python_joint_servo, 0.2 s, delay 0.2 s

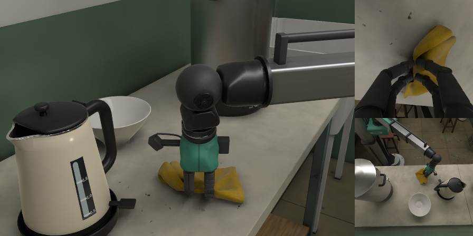R joints 47 189 189 -15 -93 103, 583 -657 24, -23 -13 -97, -84 -48 26, 0, tips 18 -4 146, 18 11 145, -18 8 147, -18 -7 146. Torso joints 731. Camera 1111 -345 479, -74 -51 -44, -55 83 -3
arm.servo_j([0.815, 0.189, 0.189, -0.257, -1.631, 1.796])
arm.gripper.move(0.000)
arm.move_thumb(0.018, -0.004, 0.146)
arm.move_index(0.018, 0.011, 0.145)
arm.move_middle(-0.018, 0.008, 0.147)
arm.move_ring(-0.018, -0.007, 0.146)
torso.move(0.731)

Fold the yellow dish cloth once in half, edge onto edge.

arm.servo_j([0.891, 0.184, 0.184, -0.006, -1.578, 1.726])
arm.move_thumb(0.018, 0.020, 0.131)
arm.move_index(0.018, -0.023, 0.125)
arm.move_middle(-0.018, -0.027, 0.123)
arm.move_ring(-0.018, 0.028, 0.123)
